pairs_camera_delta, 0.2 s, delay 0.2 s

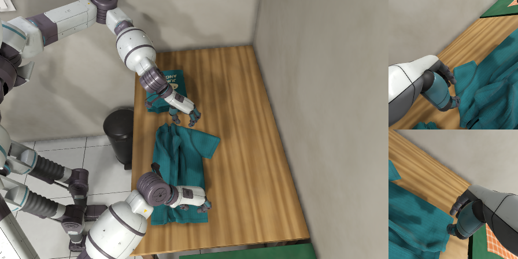R -6 284 1135, 2 58 81, 100 -7 2, 27, tips 21 34 153, 30 81 154, 6 82 154. L -44 -35 1363, 4 59 81, -98 -13 15, 38, tips 22 -29 153, 30 -87 154, 6 -89 154. Base. Camera 1181, -3 -58 -81

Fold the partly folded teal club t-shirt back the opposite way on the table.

R: position x=+24 y=+28 z=+23 rotation rx=+0.0 ry=+1.1 rz=-0.8 grip=+1 thumb thumb_x=+0 thumb_y=-2 thumb_z=+0 index index_x=+0 index_y=+1 index_z=+0 middle middle_x=+0 middle_y=+0 middle_z=+0 | L: position x=+24 y=+18 z=+29 rotation rx=+0.1 ry=+4.9 rz=+5.4 grip=-2 thumb thumb_x=+0 thumb_y=+0 thumb_z=+1 index index_x=+0 index_y=+0 index_z=+1 middle middle_x=+0 middle_y=+2 middle_z=+1 | base forward=+0 left=+0 turn_left=+0.0
